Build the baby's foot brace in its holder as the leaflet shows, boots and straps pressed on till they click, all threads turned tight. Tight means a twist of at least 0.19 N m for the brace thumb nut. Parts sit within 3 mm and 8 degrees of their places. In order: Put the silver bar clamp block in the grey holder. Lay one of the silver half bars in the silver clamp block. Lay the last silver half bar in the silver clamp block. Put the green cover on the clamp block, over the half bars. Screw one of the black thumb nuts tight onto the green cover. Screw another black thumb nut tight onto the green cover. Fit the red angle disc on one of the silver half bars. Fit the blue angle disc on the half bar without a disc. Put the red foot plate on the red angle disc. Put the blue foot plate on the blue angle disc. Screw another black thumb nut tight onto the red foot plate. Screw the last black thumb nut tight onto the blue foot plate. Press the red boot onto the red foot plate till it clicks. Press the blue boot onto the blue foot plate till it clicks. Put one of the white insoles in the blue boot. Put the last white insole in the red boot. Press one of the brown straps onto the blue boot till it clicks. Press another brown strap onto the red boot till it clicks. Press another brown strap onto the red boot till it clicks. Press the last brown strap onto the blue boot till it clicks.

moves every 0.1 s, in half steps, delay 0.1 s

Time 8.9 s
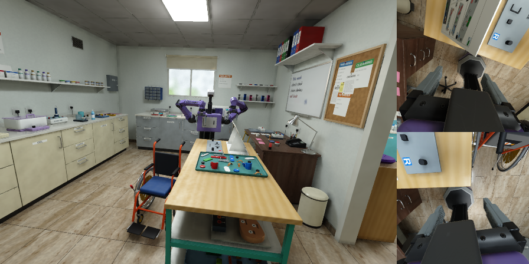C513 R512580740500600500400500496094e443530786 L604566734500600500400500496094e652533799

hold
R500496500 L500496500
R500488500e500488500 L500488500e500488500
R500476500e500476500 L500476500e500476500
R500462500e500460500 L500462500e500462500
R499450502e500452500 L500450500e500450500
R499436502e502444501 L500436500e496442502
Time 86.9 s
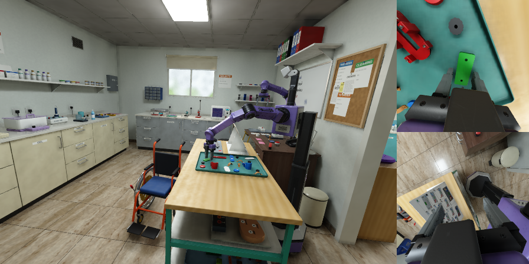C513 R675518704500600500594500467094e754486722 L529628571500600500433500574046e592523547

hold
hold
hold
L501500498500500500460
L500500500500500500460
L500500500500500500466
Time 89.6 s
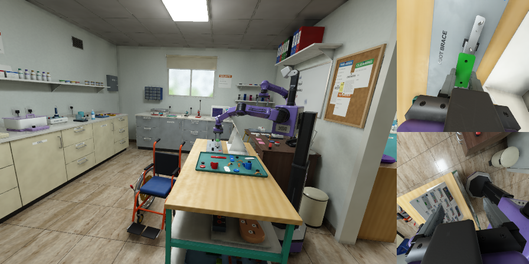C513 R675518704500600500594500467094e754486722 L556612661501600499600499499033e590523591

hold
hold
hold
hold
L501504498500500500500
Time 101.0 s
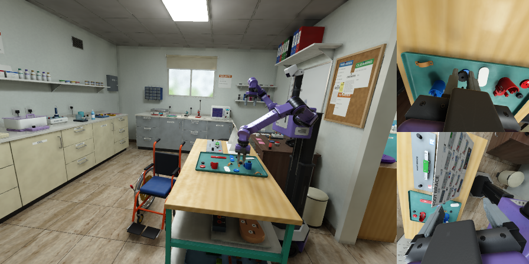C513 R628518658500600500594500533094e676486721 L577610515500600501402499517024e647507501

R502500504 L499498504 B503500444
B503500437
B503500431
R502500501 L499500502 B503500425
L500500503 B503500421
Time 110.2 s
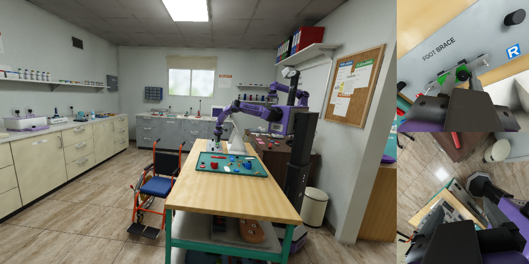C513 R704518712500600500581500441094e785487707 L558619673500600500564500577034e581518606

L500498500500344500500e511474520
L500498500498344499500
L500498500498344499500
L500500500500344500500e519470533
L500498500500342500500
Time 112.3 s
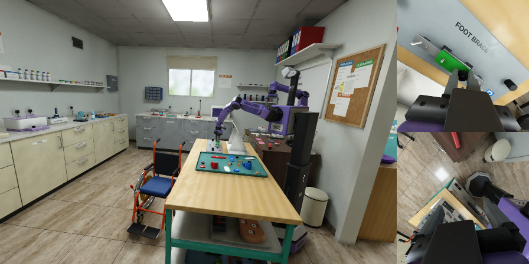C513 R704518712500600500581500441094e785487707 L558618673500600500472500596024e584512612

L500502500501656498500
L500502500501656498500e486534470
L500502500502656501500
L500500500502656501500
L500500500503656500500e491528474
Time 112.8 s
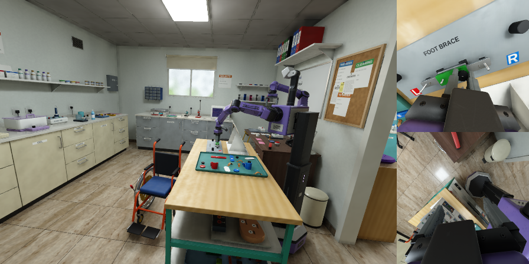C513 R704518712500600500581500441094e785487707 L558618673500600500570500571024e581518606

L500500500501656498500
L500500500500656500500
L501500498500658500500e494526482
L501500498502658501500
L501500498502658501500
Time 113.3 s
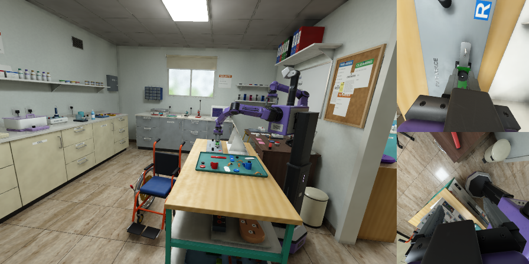C513 R704518712500600500581500441094e785487707 L558618673500600500596500473024e580523603

L501500498500656500500
L500500500500656500500e498520487
L500500500500656500500
L501500498500656500500
L501500498500656500500e496522489
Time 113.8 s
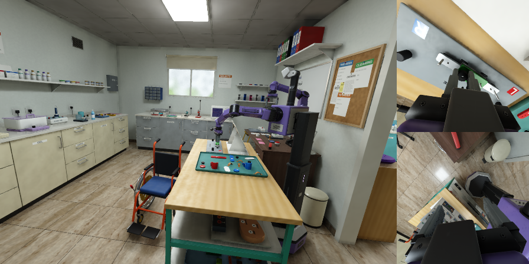C513 R704518712500600500581500441094e785487707 L558619673500600500523500403024e579527600

L501500498500658500500
L501500498500658500500
L501500498500658500500
L501500498500656500500e500516494
L501500498500648500500
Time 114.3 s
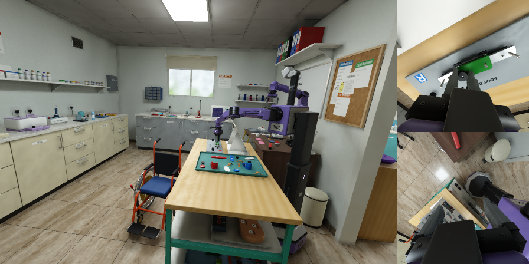C513 R704518712500600500581500441094e785486707 L558619673500600500426500433024e579531598

L501500498500610500500
hold
hold
L500500500500508500500
hold
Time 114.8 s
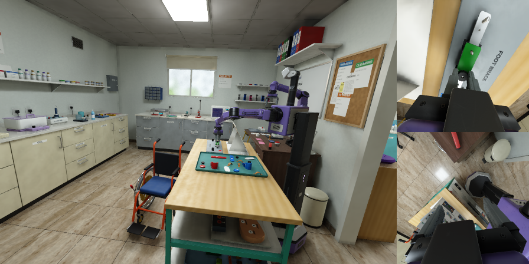C513 R704518712500600500581500441094e784487707 L558619673500600500400500495024e579533598

hold
hold
L500500500500466500510
L501500498500432500500e500496500
L501500498500392500500
L501498498500368500500
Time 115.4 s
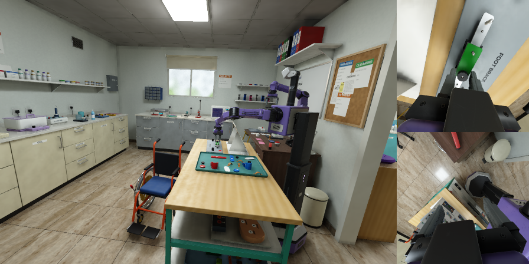C513 R704518712500600500581500441094e784487707 L558619673500600500401500483034e579532598

L500498500500352500500e499488504
L500498500500346500500
L499500502500344500500
L500500500500344500500e501486508
L500500500498344499500
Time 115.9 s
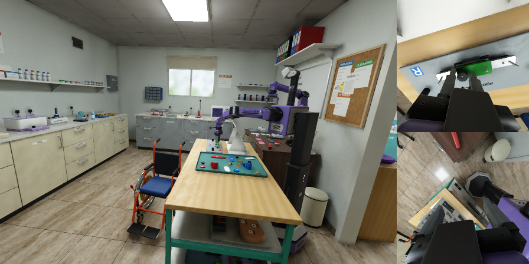C513 R704518712500600500581500441094e785487707 L558619673500600501457501410034e579530599

L500498500500344497500
L500500500500342497500e502484510
L498500499500342500500
L500500500500342500500
L500498500498344499500e504480511
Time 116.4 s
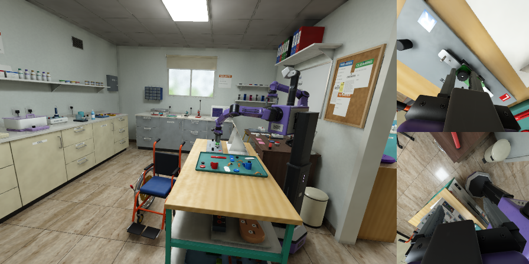C513 R704518712500600500581500441094e785487707 L558619673500600501559500419034e579526600

L500498500498344499500
L500500500498344499500
L500500500500344500500e505478515
L500500500500344500500
L501500498501344498500
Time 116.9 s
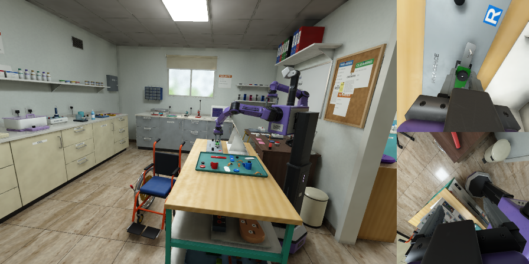C513 R704518712500600500581500441094e785487707 L558619673500600500599500512034e580522604

L501500498500344497500e508474518
L500498500500344497500
L500498500498344499500e512472523
L500498500498344499500
L500498500500344500500e513472527
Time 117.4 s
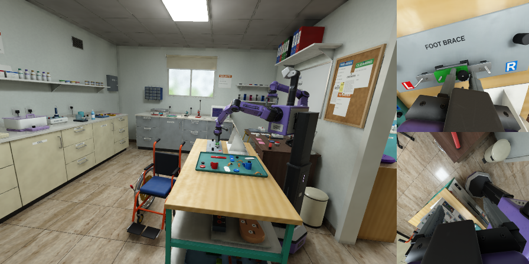C513 R704518712500600500581500441094e785487707 L558619673501600500537499593034e582517607

L500500500500342500500
L498500499500342500500
L500500500498344499500e520474535
L500498500498352499500
L500498500500392500500
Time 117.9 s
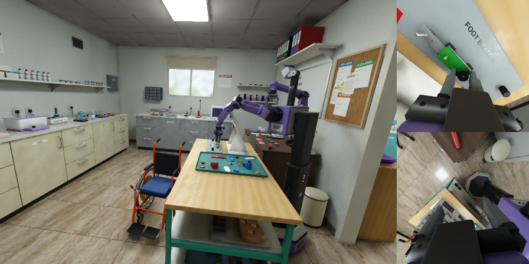C513 R704518712500600500581500441094e785487707 L558619673500600500436500577034e586511614

L500498500500436500500
hold
hold
hold
hold
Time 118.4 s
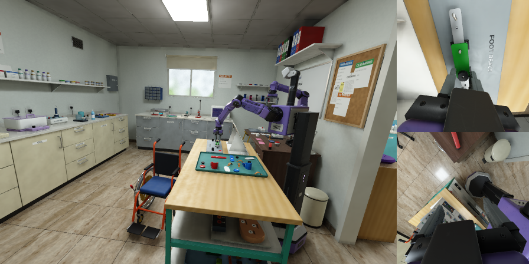C513 R704518712500600500581500441094e785487707 L558618673500600500408500539034e588508617

L500500500500534500467
L500500500500570500500e487514478
L500502500500610500500
L500502500500634500500
L500502500502648501500e479530463
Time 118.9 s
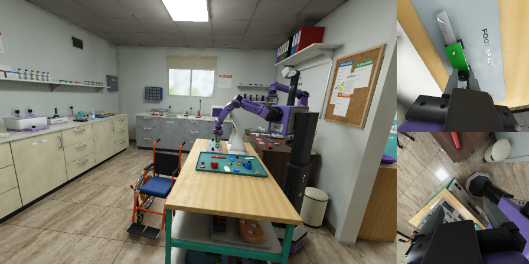C513 R704518712500600500581500441094e785487707 L558618673500600500422500563024e586510615

L501502498502654501500
L501502498502656501500e480534462
L501502498500656500500
L501502498500656500500
L501502498501656498500e487532473
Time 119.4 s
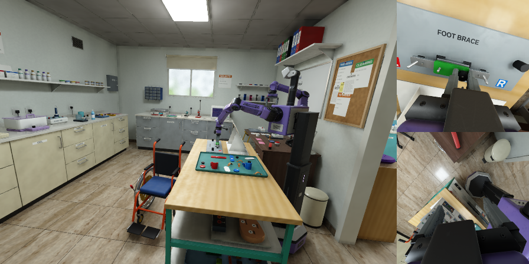C513 R704518712500600500581500441094e785487707 L558618673500600500514500599024e583515609

L501502498501658498500
L500502497501656498500e488534474
L500502497500656500500
L500502497500656500500
L500502497502658501500e493526481
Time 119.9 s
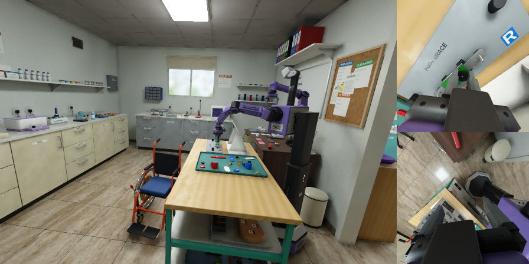C513 R704518712500600500581500441094e785487707 L558618673500600500593500536024e581521604

L500502497500658500500
L500502497502658501500
L500502497500656500500e496522486
L500502497500656500500
L500502497500656500500e496526486
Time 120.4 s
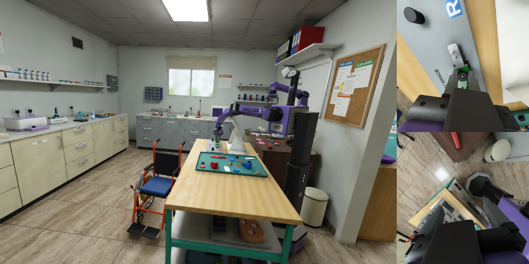C513 R704518712500600500581500441094e785486707 L558618673500600500569500427024e579526601

L500502497500656500500
L501502498502656501500
L501500498502656501500
L501500498500658500500e496518489
L501500498500658500500
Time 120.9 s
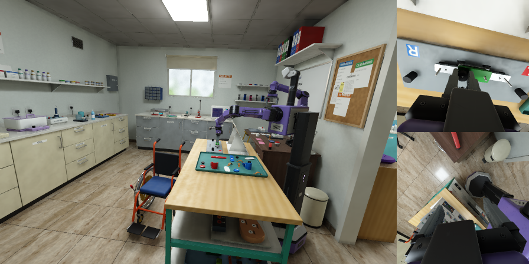C513 R704518712500600500581500441094e785487707 L558619673500600500480500402024e579529599

L498500499500658500500
L498500499500656500500e501520490
L498500499500648500500
L500500500500610500500
hold
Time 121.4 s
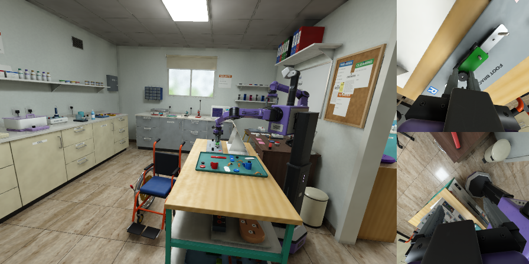C513 R704518712500600500581500441094e785487707 L558619673500600500405500469024e579533597

hold
hold
hold
hold
L500500500500468500510
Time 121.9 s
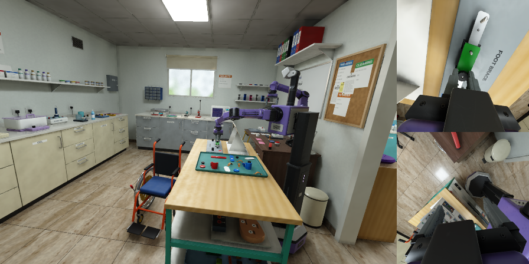C513 R704518712500600500581500441094e785487707 L558619673500600500400500497024e579533597

L500500500500432500500
L500500500500392500500
L500500500500368500500e502488501
L500500500500352500500
L500500500498346499500
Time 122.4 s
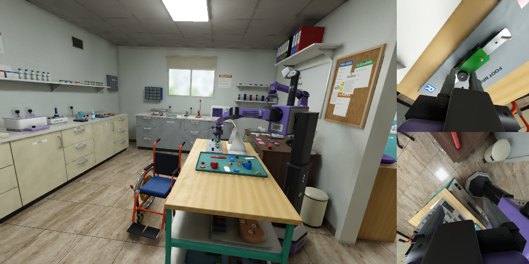C513 R704518712500600500581500441094e785487707 L558619673500600501417500444034e579531598

L500498500498344499500e502486504
L500498500501344498500
L500498500500344500500
L501500498500344500500
L500500500498344499500e503480508
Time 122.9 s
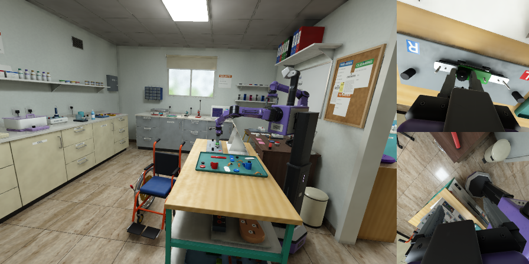C513 R704518712500600500581500441094e785487707 L558619673500600501509501400034e579529599

L500500500498344499500
L500500500500342497500
L500500500500342500500e504480511
L500500500500342500500
L500500500500344500500
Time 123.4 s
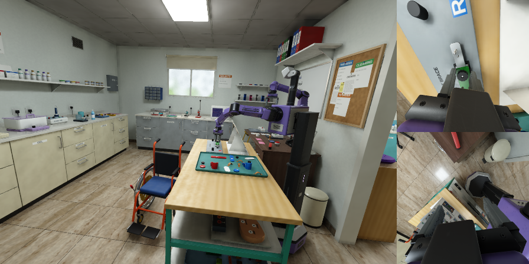C513 R704518712500600500581500441094e785486707 L558619673500600500592500460034e580525602

L500500500500344500500e505480512
L500498500501344498500
L500500500501344498500
L500498500500344497500e509474521
L500498500498344499500
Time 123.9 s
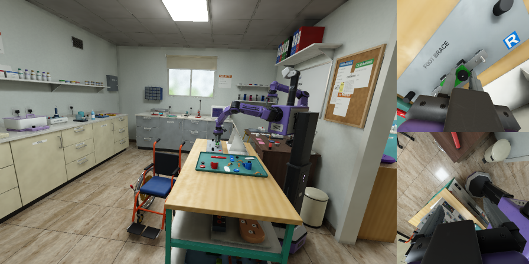C513 R704518712500600500581500441094e785487707 L558619673500600501573500569034e581519605

L500500500498344499500e510476522
L500500500500344500500
L500500500500344500500
L501500498500344500500e515472529
L500498500500344500500
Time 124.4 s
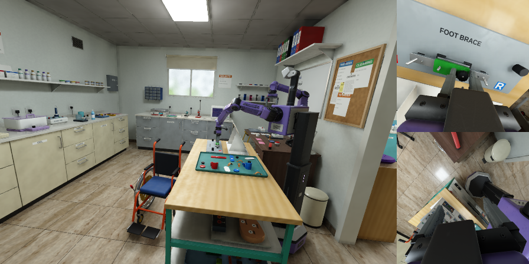C513 R704518712500600500581500441094e785487707 L558619673500600500475500597034e584514611

L500500500501342498500
L500498500501350498500
L498500499500390500500e516480524
hold
hold
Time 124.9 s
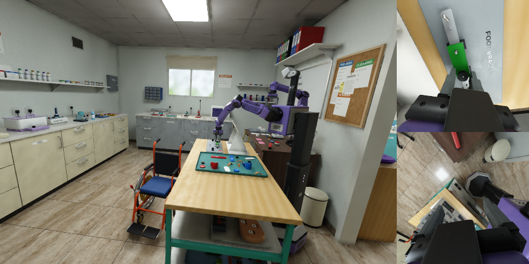C513 R704518712500600500581500441094e785487707 L558619673500600500411500545034e587509616

L500500500500492500500
hold
hold
hold
L500500500500534500467
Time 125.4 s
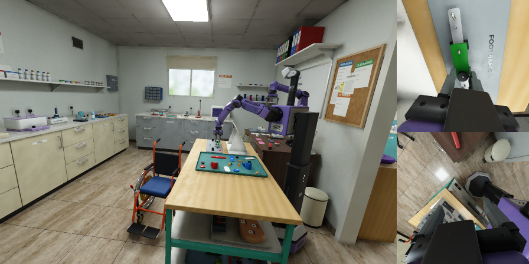C513 R704518712500600500581500441094e785487707 L558619673500600500408500539034e587509616

L500500500500570500500
L501500498500610500500e484520473
L500500500500634500500
L500500500500648500500e479532463
L500500500500654500500
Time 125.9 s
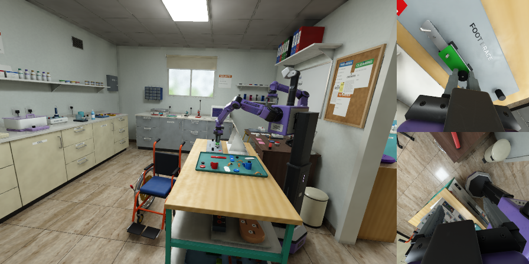C513 R704518712500600500581500441094e785487707 L558619673500600500444500583024e585511613

L498500499502654501500
L498500499502656501500e484532470
L498500499502656501500
L500500500500656500500
L500500500500656500500e490530478
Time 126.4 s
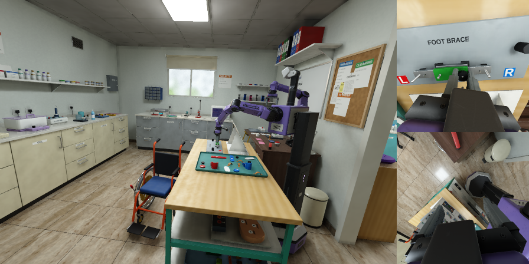C513 R704518712500600500581500441094e785487707 L558619673500600500545500589024e582517607

L500500500500656500500
L498500499502656501500
L498500499502656501500e493526478
L500500497502658501500
L501500498500658500500
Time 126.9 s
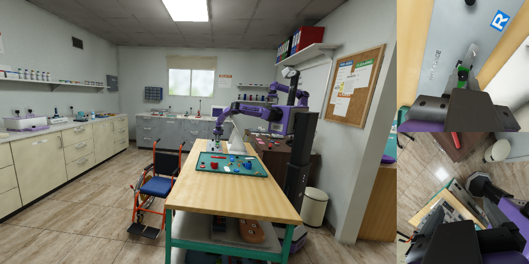C513 R704518712500600500581500441094e785487707 L557619673500600500600500504024e580522603

L501500498500658500500e495526488
L501500498500656500500
L500500500500656500500
L498500499502656501500
L498500499502656501500e496522489
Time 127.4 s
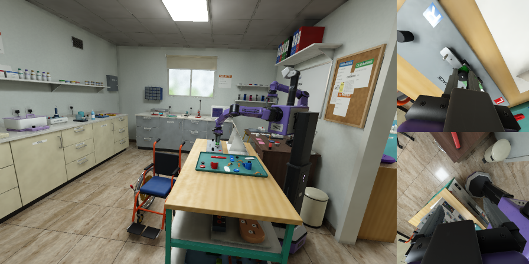C513 R704518712500600500581500441094e785487707 L558619673500600500552500414024e579527601

L500500497502656501500
L501500498500656500500
L501500498500658500500
Re500500500 L501500498500658500500e499518492
L500500500500658500500
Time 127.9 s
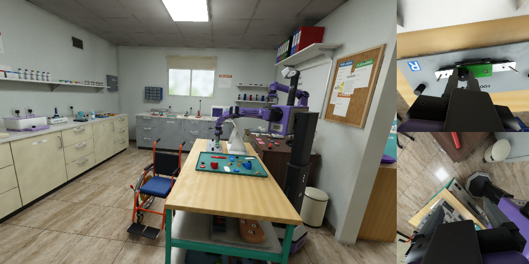C513 R704518712500600500581500441094e785487707 L558619673500600500450500413024e579530599

L500500500500656500500
L498500499502648501500
L498500499502608501500
L501500498500564500500
L501500498
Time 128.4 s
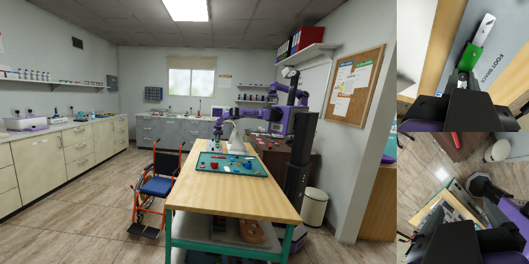C513 R704518712500600500581500441094e785487707 L557619673500600501400500490024e579533598

hold
L500498500500502500500
hold
L500500500500482500510e500506500
L500500500500450500500
